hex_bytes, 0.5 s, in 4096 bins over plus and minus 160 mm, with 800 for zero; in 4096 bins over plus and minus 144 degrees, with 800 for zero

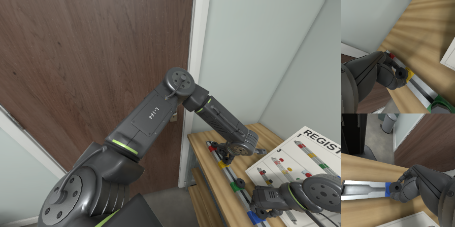R 303 489 123, 18 98 -8, -91 20 36, 15, tips 12 20 104, 12 58 105, 6 37 57, -8 34 52, -18 33 46. L 261 489 320, -1 98 -20, -3 -20 -98, 16, tips 13 -19 104, 12 -59 105, 6 -37 58, -8 -33 52, -17 -33 47. Base. Camera 548, 0 57 82, 100 0 0

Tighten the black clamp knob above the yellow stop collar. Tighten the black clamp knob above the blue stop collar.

7FF80B8028058A9B48FF17EC79E8367E085983F8018017D880280A7D17FC8117DA80F7FE80780175EB48FEF7FC8088017FE8097F48017FF7D88027F67D07F87F47DC800800800
